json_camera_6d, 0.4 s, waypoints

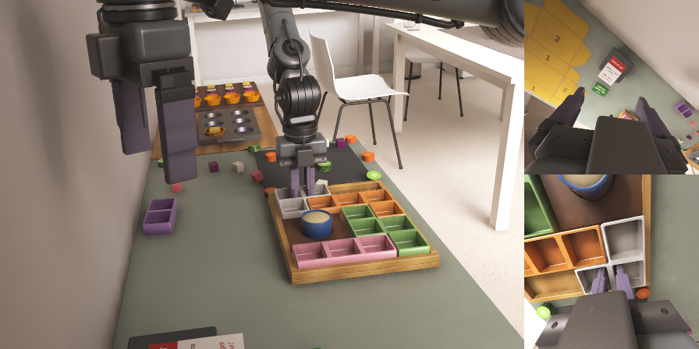R 83 39 1076, 6 91 41, -99 10 -8, 19. L -101 -20 498, 4 93 36, -56 -28 78, 94. Base. Camera 517, -7 -91 -41
{"right": {"position": [0.083, 0.039, 1.076], "rotation": [0.120, 0.402, -0.908, -0.991, 0.103, -0.085], "gripper": 0.019}, "left": {"position": [-0.101, -0.020, 0.498], "rotation": [-0.826, 0.232, -0.514, -0.562, -0.278, 0.779], "gripper": 0.094}, "base": [0.000, 0.000, 0.000]}

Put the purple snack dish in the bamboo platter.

{"right": {"position": [0.073, 0.008, 1.061], "rotation": [0.076, 0.406, -0.911, -0.995, 0.086, -0.045], "gripper": 0.019}, "left": {"position": [-0.101, -0.020, 0.498], "rotation": [-0.826, 0.231, -0.514, -0.562, -0.278, 0.779], "gripper": 0.094}, "base": [0.000, 0.000, 0.000]}
